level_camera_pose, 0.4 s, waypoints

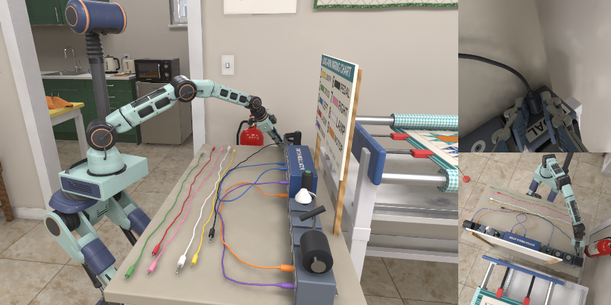R 257 500 1501, 54 79 30, 12 -43 90, 21. Base. Camera 548, 0 35 94, 100 0 0
R564625625554579530512457590021 B500500500

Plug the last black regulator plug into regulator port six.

R563624624554579530513458590030
